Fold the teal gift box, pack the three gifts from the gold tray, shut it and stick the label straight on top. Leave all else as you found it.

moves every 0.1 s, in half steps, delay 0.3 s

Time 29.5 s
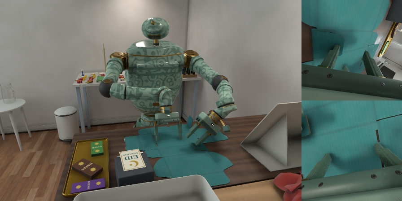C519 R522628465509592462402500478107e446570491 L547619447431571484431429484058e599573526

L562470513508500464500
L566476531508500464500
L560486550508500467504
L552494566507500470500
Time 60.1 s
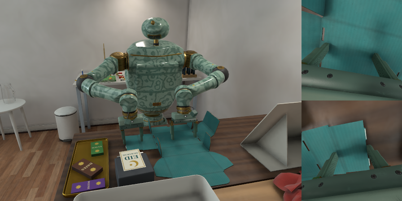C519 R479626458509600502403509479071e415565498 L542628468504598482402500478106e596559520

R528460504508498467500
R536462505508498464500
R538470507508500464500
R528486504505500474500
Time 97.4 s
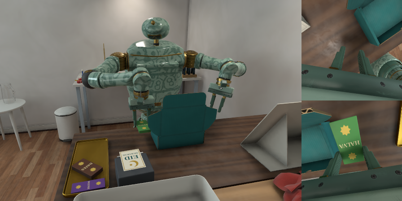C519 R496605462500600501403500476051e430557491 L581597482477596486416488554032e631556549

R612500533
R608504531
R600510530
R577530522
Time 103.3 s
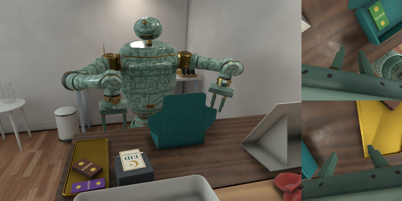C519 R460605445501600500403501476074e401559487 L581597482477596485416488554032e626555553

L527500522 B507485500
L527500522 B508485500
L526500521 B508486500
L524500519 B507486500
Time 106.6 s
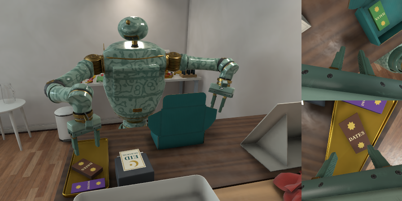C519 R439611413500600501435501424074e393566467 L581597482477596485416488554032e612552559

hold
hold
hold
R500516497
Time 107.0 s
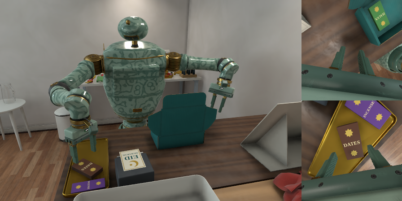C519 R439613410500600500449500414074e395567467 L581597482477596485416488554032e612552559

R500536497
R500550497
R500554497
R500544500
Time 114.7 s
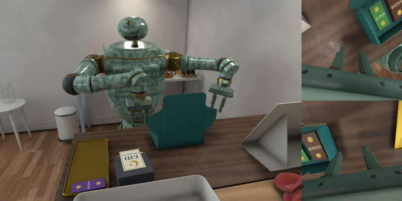C519 R481605456501600499403501476049e408556463 L581597482477596485416488554032e612552559

R426510401489502498500
R432510396487502500500
R434510395487500500500
R441510394486500498500
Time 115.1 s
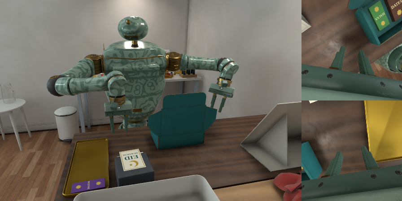C519 R463606438502600493403501476046e394560466 L581597482477596485416488554032e612552559

R448512391486500498497
R467516392486498498497
R482518393489496498500
R493520398489496498500
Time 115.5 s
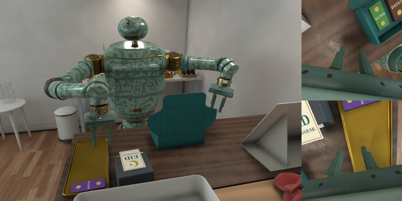C519 R450609415504599485403500476043e391563467 L581597482477596485416488554032e612552559

R498522404489498498500
R499528426490498500500
R500534447491498502500
R501528472
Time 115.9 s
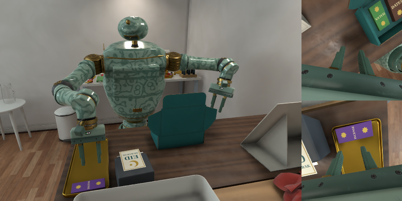C519 R448613393506597479404500474043e404564465 L581597482477596485416488554032e612552559

R502520489
R502510499
R503504500
R500500500
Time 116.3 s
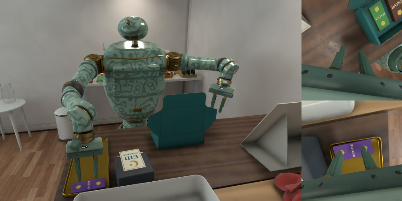C519 R448619385506597475404499473043e413565464 L581597482477596485416488554032e612552559

hold
hold
hold
R500500500
R496504498499502498500
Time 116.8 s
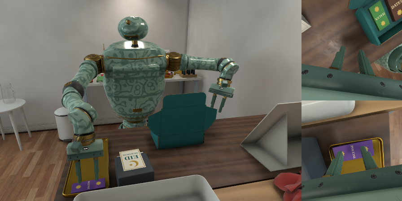C519 R448620385506597475404499473043e413565464 L581597482477596485416488554032e612552559

R496506498
R497508500
R500510500
R500510500
R500510500
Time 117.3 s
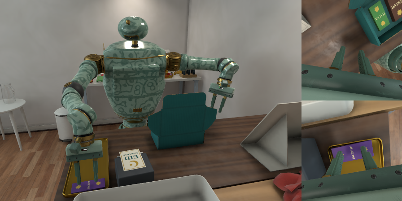C519 R448621385506596474403499474043e413566464 L581597482477596485416488554032e612552559

R500510500
R500510500
R498508501
R500510503
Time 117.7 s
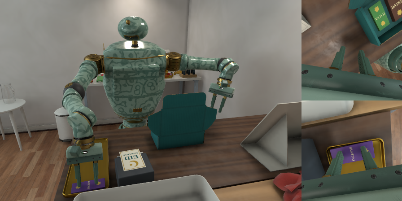C519 R448624384506596474403499474043e414567464 L581597482477596485416488554032e612552559

R498498501
hold
R500498500
hold
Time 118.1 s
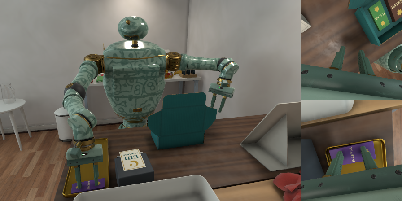C519 R448625385507596474403500474043e414567464 L581597482477596485416488554032e612552559

hold
hold
R498500501
R498502504
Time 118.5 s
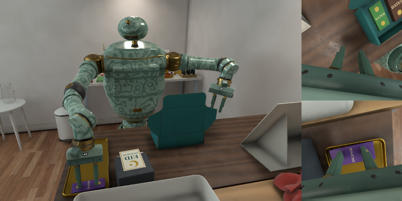C519 R448625384506596474403499474043e414567464 L581597482477596485416488554032e612552559

R495502514
R490502527
R486502538
R485502546
R484502549
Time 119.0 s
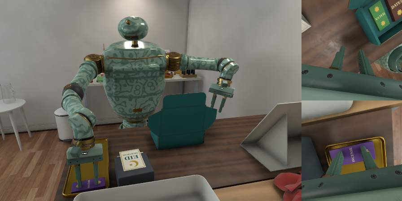C519 R447625387506596474403499474043e409569465 L581597482477596485416488554032e612552559

R485500546
R490494530
R497484512503500500518
R502468503
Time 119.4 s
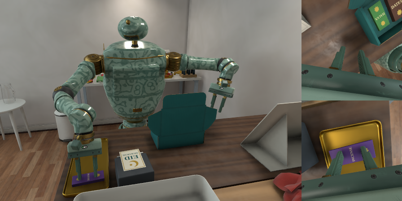C519 R444625397506596474403499474043e396572469 L581597482477596485416488554032e612552559

R501462502
R498474501
R498490501
hold
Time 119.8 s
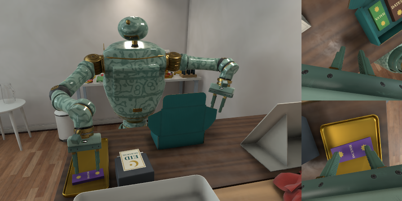C519 R444619398506597475403499474061e394570468 L581597482477596485416488554032e612552559

hold
R501498502501490502500
R501498502501476504500
R501498502502460506500
R501500502506448508500
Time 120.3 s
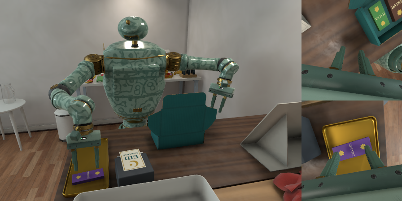C519 R443618398506597475404499473061e395570468 L581597482477596485416488554032e612552559

R501498502507442510500
R501498502506442511500
R500496500504442509500
R500498500504442509500
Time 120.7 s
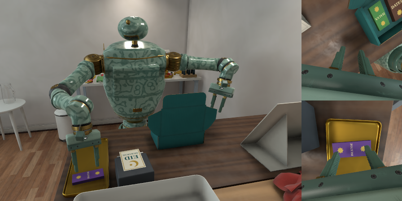C519 R444618399509598481418496443061e397569467 L581597482477596485416488554032e612552559

R500498503504442509500
R500498503506442511500
R500498503506440511500
R498498501504442509500
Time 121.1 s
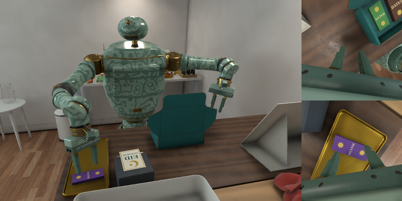C519 R444618398509599488450494414061e401568466 L581597482477596485416488554032e612552559

R498496501504442509500
R498498501506442511500
R498504501504446509500
R498512501503454508500
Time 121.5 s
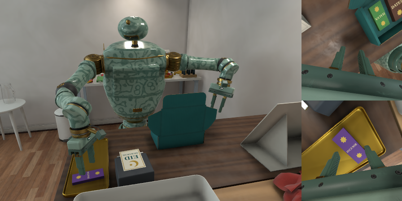C519 R444618399506600495493495400061e406566465 L581597482477596485416488554032e612552559

R498528501502470506500
R500540500502486503500
R500538500
R500526500498500501494
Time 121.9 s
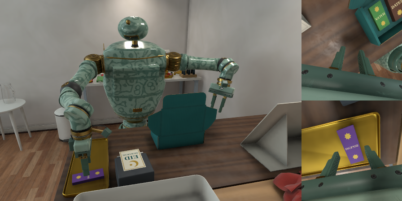C519 R443620399501600500530499405061e412566464 L581597482477596485416488554032e612552559

R498512501
hold
R500498500500500500494
hold
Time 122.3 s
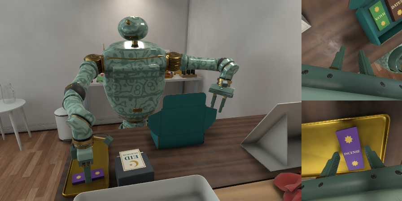C519 R444627399500600500533500406055e414568465 L581597482477596485416488554032e612552559

R500498500499500498494
hold
R498500501500500500494
hold
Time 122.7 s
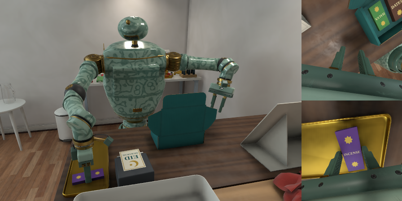C519 R444627399500600500533500406044e414568465 L581597482477596485416488554032e612552559

hold
R498498501500500500504
hold
R501496502
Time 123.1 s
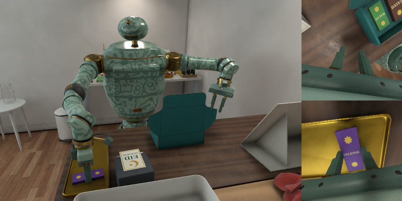C519 R443627399500600500533500406043e414568465 L581597482477596485416488554032e612552559

R501486502
R500472500
R498466501
R500468503
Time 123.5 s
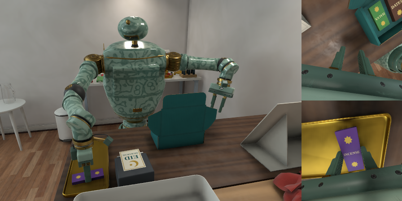C519 R444627399500600500534500406043e413568465 L581597482477596485416488554032e612552559

R498480501
R500492500
hold
hold
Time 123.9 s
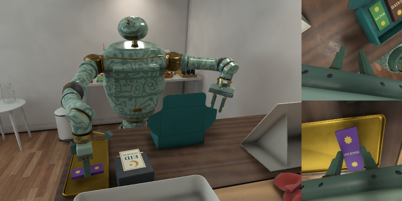C519 R443620399500600500533500406043e412566464 L581597482477596485416488554032e612552559

R502492516500512500500
R504482535499526498500e451504504
R504470559499546498500
R508462581502564499500
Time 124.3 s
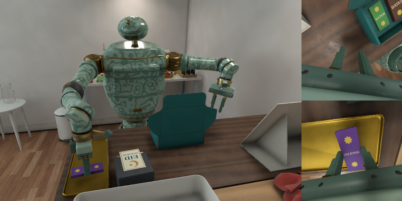C519 R444620399500600500532500405043e411566464 L581597482477596485416488554032e612552559

R516460595502574499500
R524462599503578498500
R539470598503580498500
R554478592503580498500
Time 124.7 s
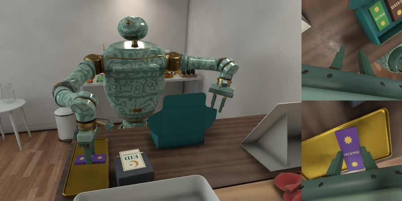C519 R445613413500600498495498400043e395565467 L581597482477596485416488554032e612552559

R567484590503580498500
R574486589503580498500
R575488586503576498500
R580490583500572497500
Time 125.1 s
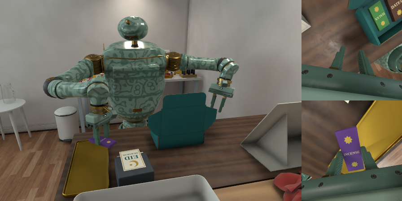C519 R454607433500600499440499420043e391559467 L581597482477596485416488554032e612552559

R591492572500558497500
R605494556502540499500
R614498539502520499500e608492487
R622500529e616502495
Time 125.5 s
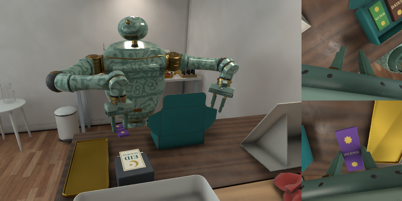C519 R471605451500600499407499463043e402551463 L581597482477596485416488554032e612552559

R626502525e622504506
R627502522e623504518
R616512521
R599524518
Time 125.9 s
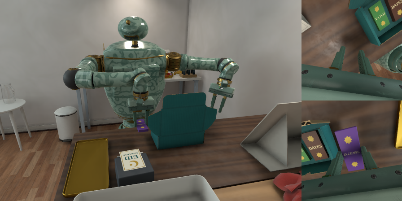C519 R495605459499600500403499476043e427550462 L581597482477596485416488554032e612552559

R564544512
R535560506
R514562502
R504552499
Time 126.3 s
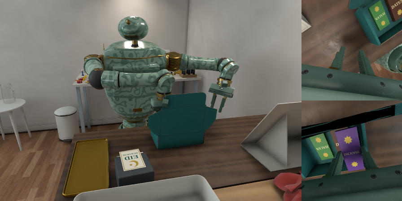C519 R518609464499600500403499476043e447553468 L581597482477596485416488554032e612552559

R500536500
R498520501500500500500
R498508501
R500502500500500500512
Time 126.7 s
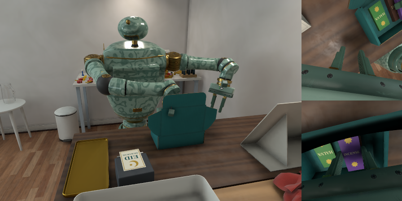C519 R521621464500600500403500476043e449561470 L581597482477596485416488554032e612552559

hold
hold
hold
hold
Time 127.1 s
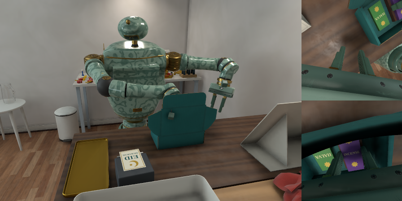C519 R521623464500600500403500476055e450561470 L581597482477596485416488554032e612552559

hold
hold
R498488501
R498472501
R498448501
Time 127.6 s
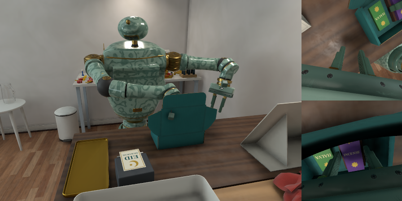C519 R521623464500600500403500476055e450561470 L581597482477596485416488554032e612552559

R496428501499496498500
R483424498500484493500
R466430495498470487500
R448446494497456480500
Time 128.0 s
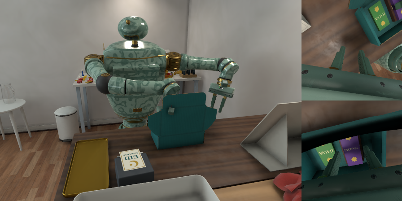C519 R521613464500600500403500475055e448555469 L581597482477596485416488554032e612552559

R436458491498444477500e395528476
R430464490498440474500
R432468493498442474500
R445474496497452480500
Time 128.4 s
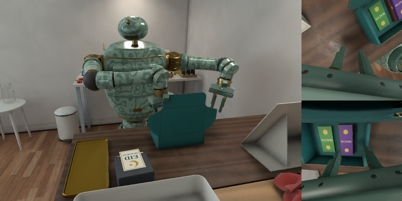C519 R511601463515599500416513447055e431554463 L581597482477596485416488554032e612552559

R463484498499468488500
R480492497501484494500
hold
R498500501500498500500
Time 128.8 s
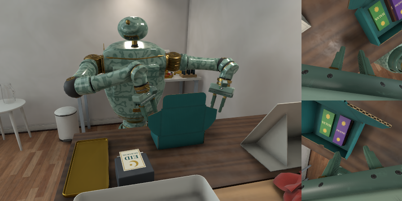C519 R500595461530595506442523422055e414560463 L581597482477596485416488554032e612552559

hold
hold
hold
L497498500
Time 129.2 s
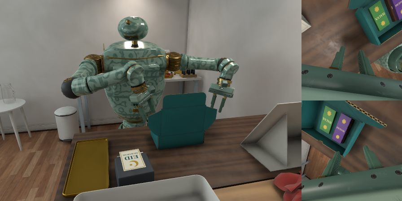C519 R499595461530595507445524420055e412561463 L581597482477596485416488554032e612552559

R496498498 L496498498 B499502500
R492498496 L495500496 B498504500
R491498494 L492500496 B498505500
R490500493 L488498494 B497506500
R486500491 L486498491 B497507500
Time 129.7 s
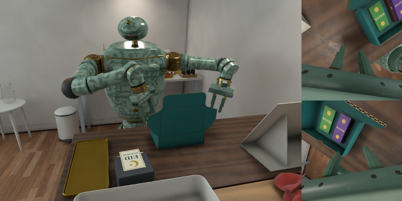C519 R499595461530595507445524420055e412561464 L581597482477596485416488554032e613552559

R484498492 L484498489 B496508501
R483498488 L483500488 B495509501
R480500487 L480500487 B495511500
R478500487 L479498486 B495512500
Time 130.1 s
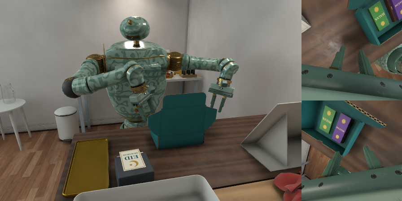C519 R499595461530595507445524420055e413561466 L581597482477596485416488554032e615553558

R478500484 L478498484 B494512500
R475498484 L475498484 B494513501
R474498485 L474498482 B494514501
R474500482 L476500481 B493514500
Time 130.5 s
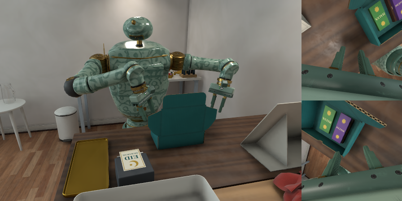C519 R499595461530595507445524420055e413561469 L581597482477596486416488554032e619554556

R474500482 L473500480 B493514500
R472498483500502500500 L471498482 B493515501
R471498482 L471498482 B493515501
R473498480e484506505 L474498482 B492515500
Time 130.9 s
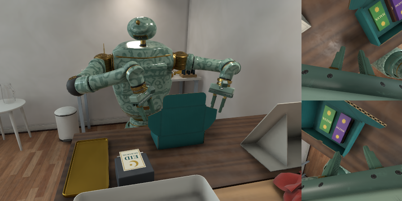C519 R499595461530595507445524420055e414561474 L581597482477596485416488553032e622555555

R471498482 L473498480 B493515500
R471500482 L471498482500502500500 B493515501
R473500480 L473500480 B493515501
R475498484 L474500482 B493514500
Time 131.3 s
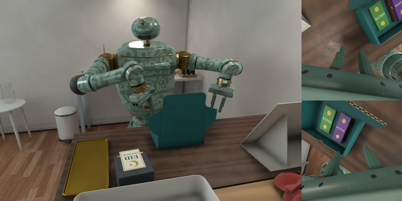C519 R499595461531595507445524420055e416562480 L581597482477596485416488553032e626556553

R475498484 L475498484 B494513500
R475500484 L475498484 B494513501
R479500486 L478498484 B494512501
R482498489 L480498487 B495511500
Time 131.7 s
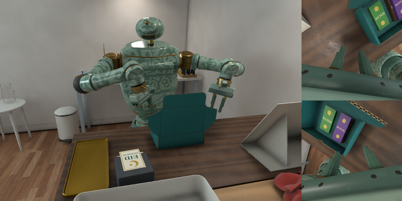C519 R499594461531595507445524420055e418562485 L581597482477596486417488554032e629556551

R479498488 L480498487 B495510500
R482500489 L483498488 B495509500
R486498491 L486498491 B496508500
R490498493 L488498494 B497507500
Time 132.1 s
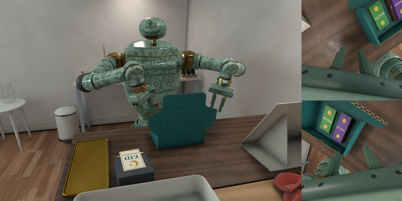C519 R499595461531595507445524420055e420562489 L581597482477596486416488554032e631557550

R490500493 L491500494 B498505501
R492500496 L492500496 B498504501
R493498498
L497498500
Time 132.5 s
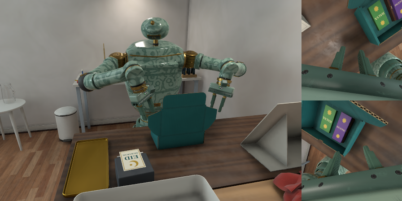C519 R499595461531595508445524420055e421562491 L581597482477596486416488554032e632557550

hold
hold
hold
R492494493495490494503
